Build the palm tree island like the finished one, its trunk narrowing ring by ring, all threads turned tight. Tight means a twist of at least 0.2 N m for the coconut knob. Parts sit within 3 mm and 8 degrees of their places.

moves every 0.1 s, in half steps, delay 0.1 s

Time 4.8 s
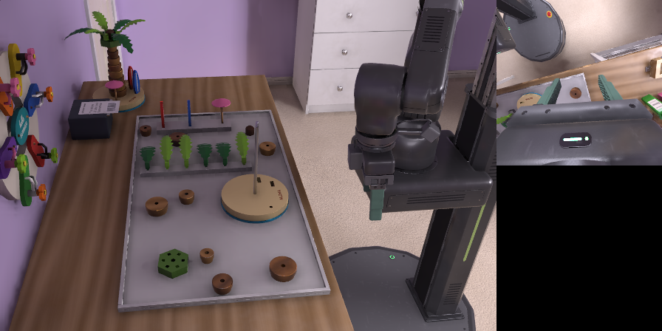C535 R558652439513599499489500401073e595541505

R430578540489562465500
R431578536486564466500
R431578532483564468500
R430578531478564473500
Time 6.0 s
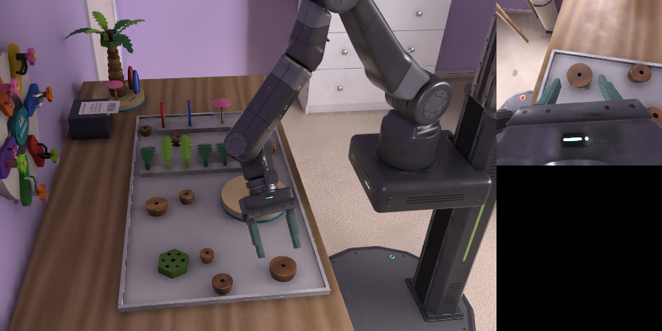C535 R521697453525572435407500464073e541567501

R502498501
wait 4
R504498500
hold
hold
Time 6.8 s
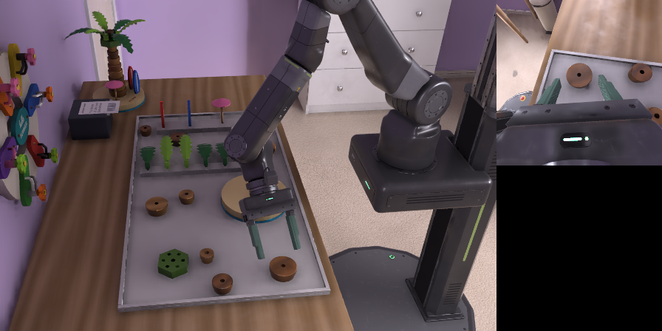C535 R521697453525572435407500464073e540567501

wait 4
R506512488
R511526474
R512530472
R508522480
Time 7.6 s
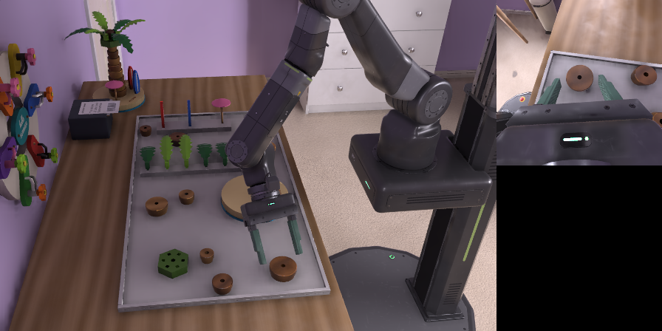C535 R522700450525572435407500464073e539569499

R506510489499502502500
hold
hold
R501498503500500500460
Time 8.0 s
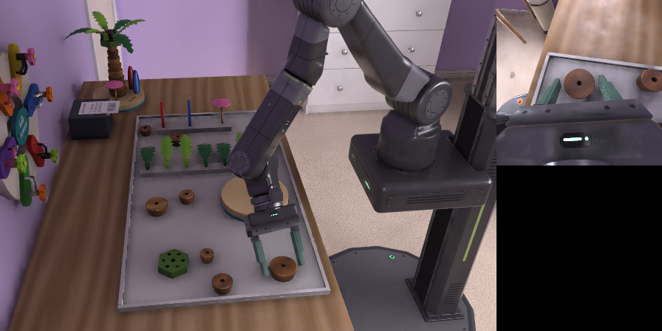C535 R523703447524572435406500465073e539571496

R502498501500500500460
R502500501500500500460
hold
R502498501500500500460
R502498501500500500490
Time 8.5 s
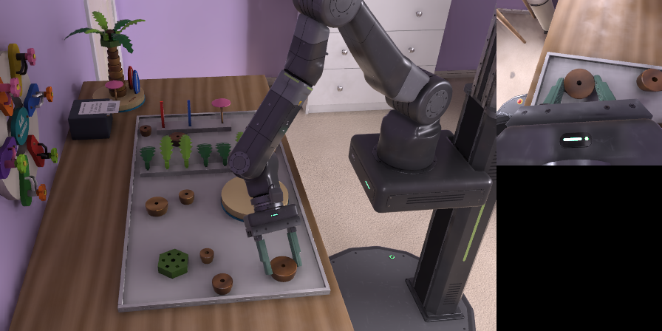C535 R523703447524572435406500465058e539572496

R502498501500500500490
R501498503500500500490
hold
R502498501
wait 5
R501474503
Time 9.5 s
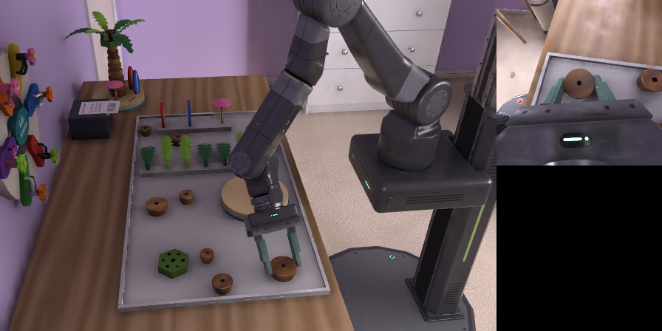C535 R523703447525572435406500465057e539571496

R499446506500504500500
R495418522499512502500
R491402538500520500500
R486396556500526500500
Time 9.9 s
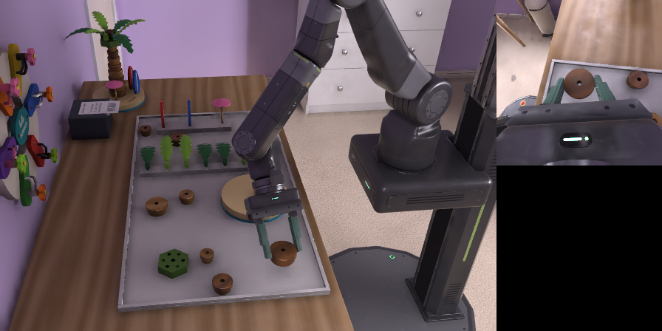C535 R522690450520572434405500470057e545564500

R484398566500528500500
R483402577500530500500
R481406580500532500500
R481410585500534500500
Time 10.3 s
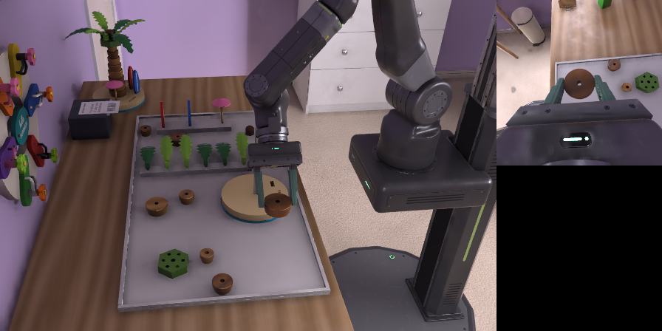C535 R518669465506572431400500491057e561548516

R479414588500534500500
R479418593500534500500
R478424594500532500500
R478430599500532500500
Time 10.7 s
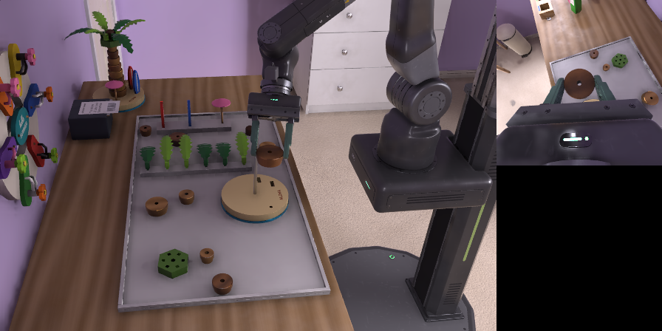C535 R514651484489572431401500517057e581539530

R476438602500530500500
R479462597500524500500
R482488583500518500500
R487512552501512498500
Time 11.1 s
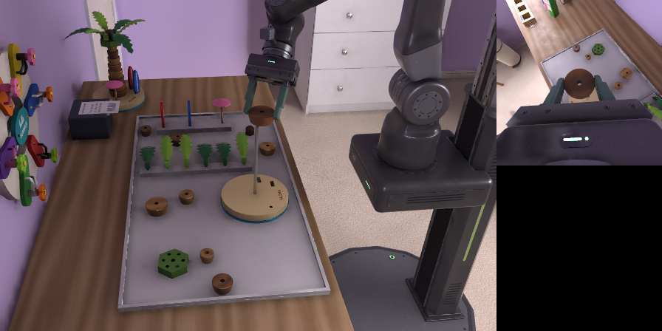C535 R510641504475572435407500536057e594536537

R492522523503508499500
R497518505
hold
hold
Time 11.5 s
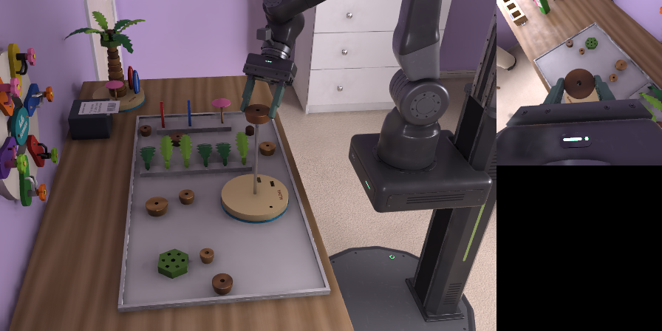C535 R508644509472572437409500540057e592537538

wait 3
R500500500
hold
hold
R501500498
hold
hold
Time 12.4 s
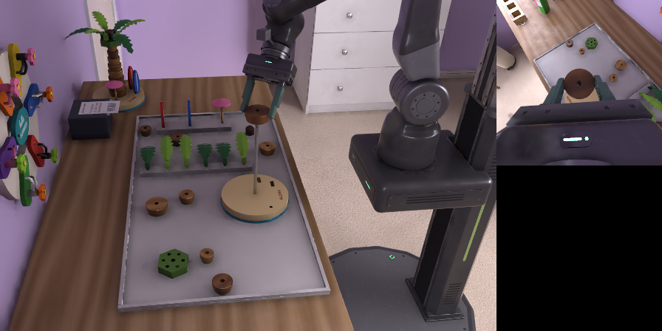C535 R508644509472572437408500540057e592537537

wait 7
R502500496
R500502496
R500508496
R501510498
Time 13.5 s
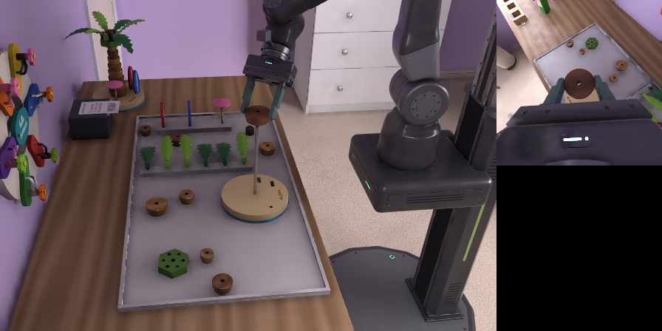C535 R508644509472572437408500540057e592537537

R502510501
R502510501
R500512500
R500512500
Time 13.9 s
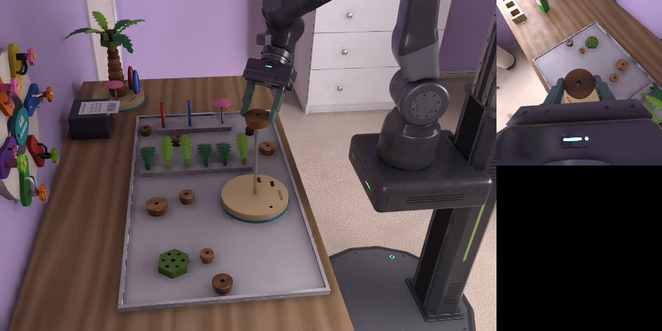C535 R508647509472572437408500540057e590537537

R502510501
R503510499
hold
R500504500
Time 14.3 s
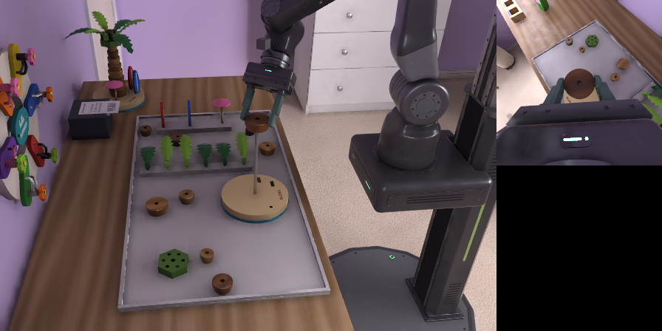C535 R508649509472572437408500540057e588537537

hold
hold
R503522499
R503548499
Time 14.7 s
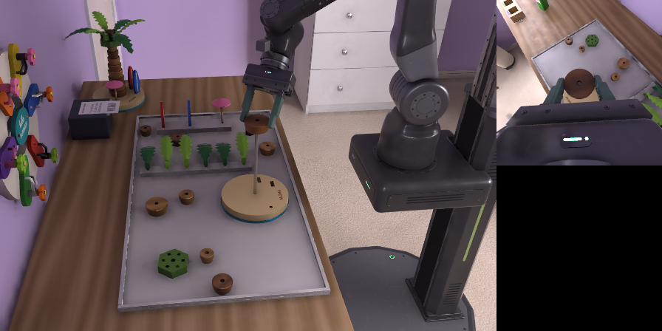C535 R508650509472572437408500540057e587538537

R500572500
R500584500
R500588500
R502588501
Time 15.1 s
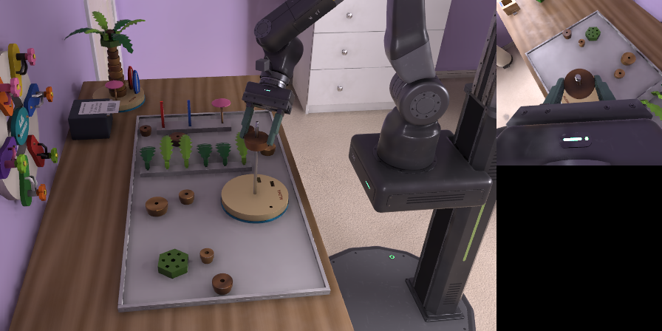C535 R508663508472572437408500540057e574541538

R502588501
R503588499
R503586499
R502582501
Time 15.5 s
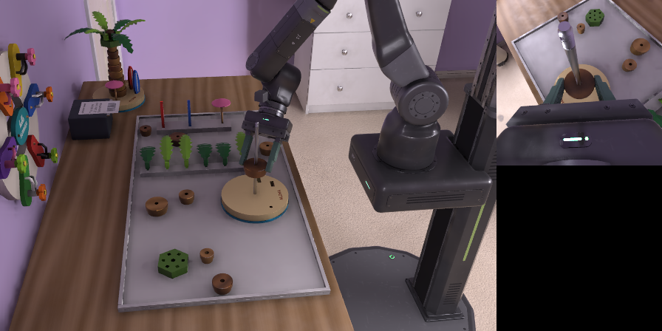C535 R508683508472572437408500540057e553550540

R502562501
R502538501499500502511
R503516499
hold
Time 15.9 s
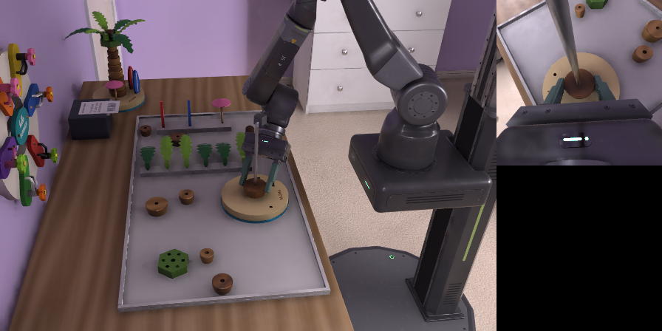C535 R508696508472572437408500540057e539560542

hold
hold
hold
R508480515
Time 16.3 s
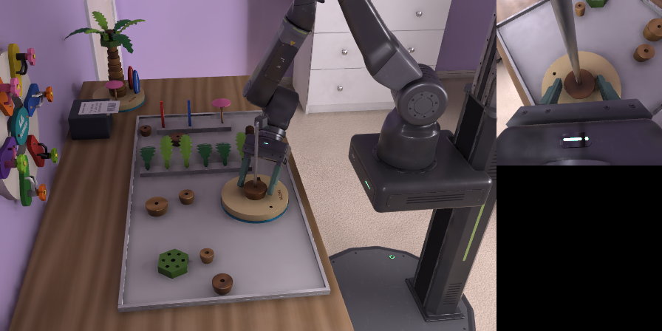C535 R508697508472572437408500540068e538561542

R512464533
R501464541
R480476542
R445482548500502500500
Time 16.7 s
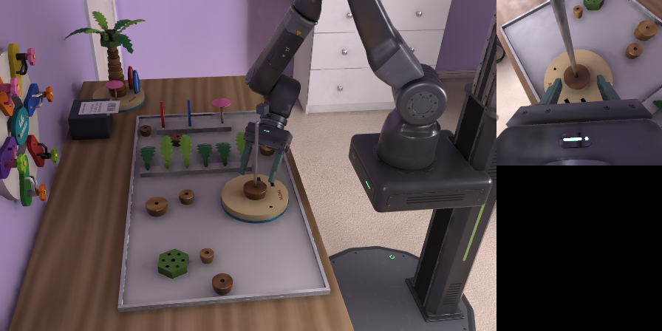C535 R508691515472572436408500540068e543557545

R415484555500504500500
R391488545500504500500
R380492527500506500500
R374496500500506500500
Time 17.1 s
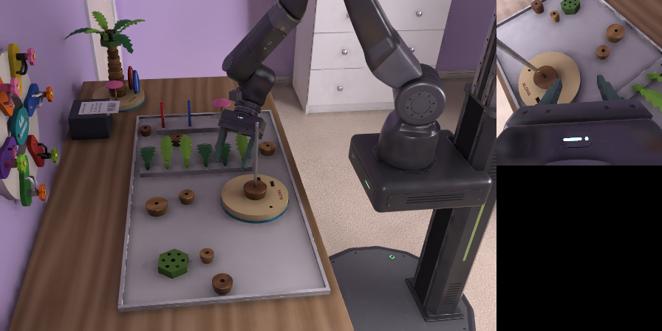C535 R489688525471572437409500542068e542558549

R376500474500506500500
R386508445502506501500
R398518427501506503500
R416526418
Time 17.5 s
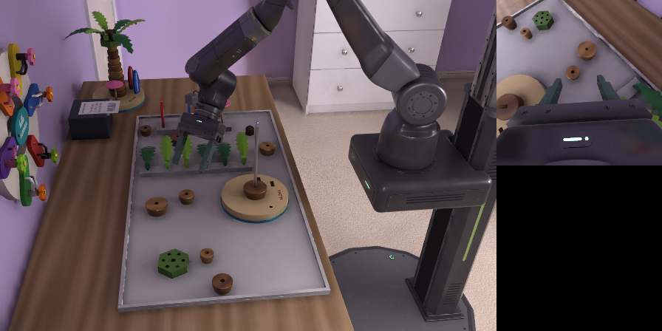C535 R463689519469572438411501546068e532566544

R437532422499504502500
R461530441
R481522463
R493512483500502500500
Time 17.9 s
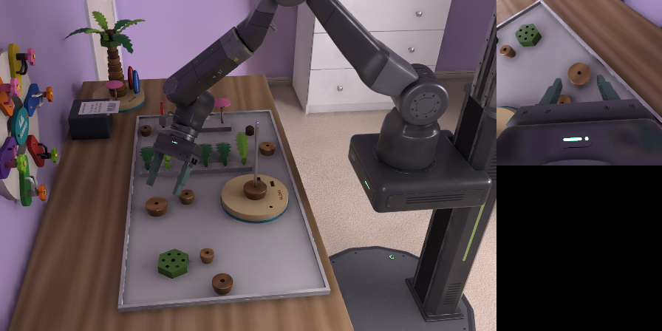C535 R451696505467572439412500548068e524575535

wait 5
R503498499
hold
hold
hold
R502498501
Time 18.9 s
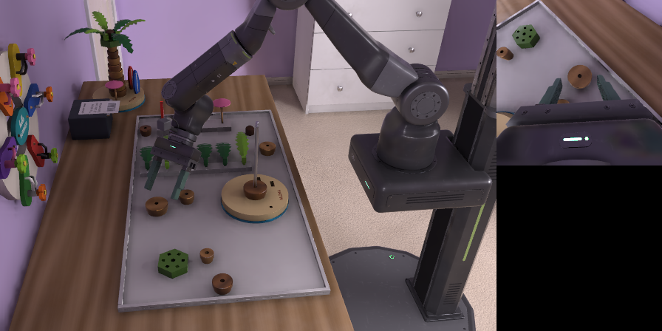C535 R450697504467572439412500548068e523576534

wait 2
R503498499
hold
R501500498
R495514488
R489526478
R488528476
R491522482
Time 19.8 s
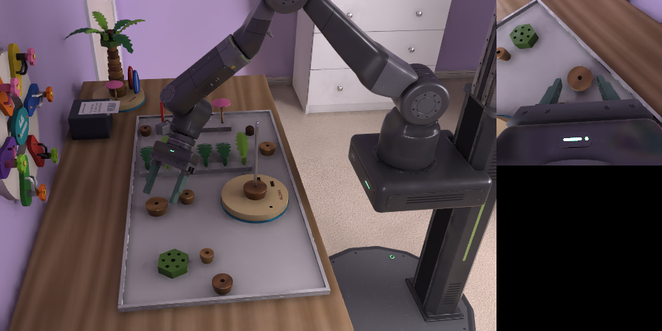C535 R449700501467572439412500548068e521579532

R496512491
hold
hold
R503498499499500502460
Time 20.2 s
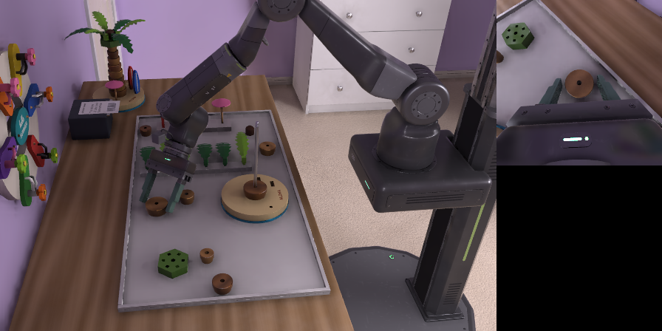C535 R448703499467572439412500548068e519581531

R503498499499500502460
R502498501500500500460
R500498500500500500460
R501498498500500500490
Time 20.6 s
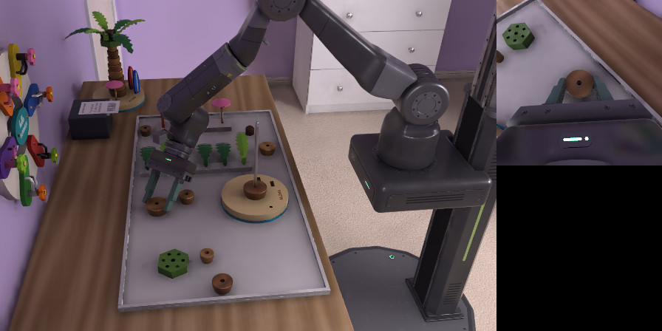C535 R448703499466572439412500548052e519581531

R503498499500500500490
R502498501500500500490
hold
hold
hold
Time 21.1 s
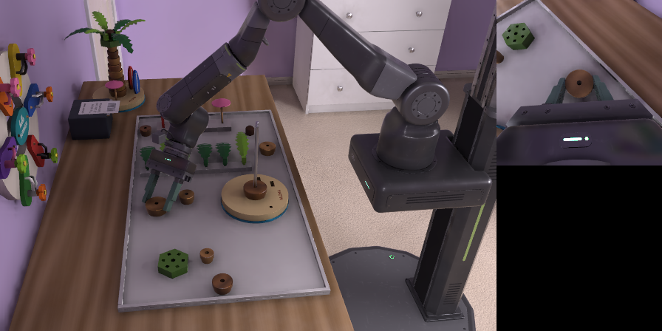C535 R448703499466572439412500548052e519581531

hold
R503474499
R507446499
R521418502502498501500
R537404506
R554396510500496500500
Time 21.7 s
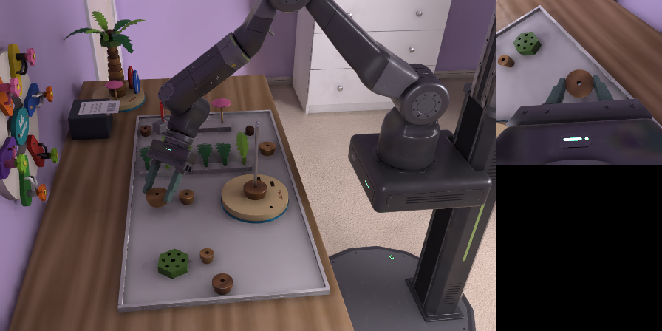C535 R449693499466572439412500548052e525574531

R566398512
R575404512498496499500
R581406513500494500500
R585410515500494500500
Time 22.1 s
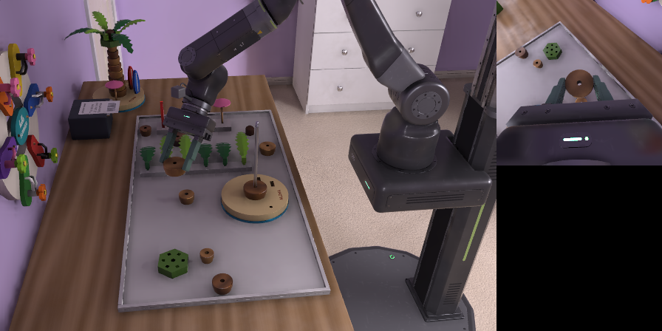C535 R462672501468572438411500546052e542557533

R587412514500496500500
R591418516499496497500
R595422516499494497500
R599428518500494500500
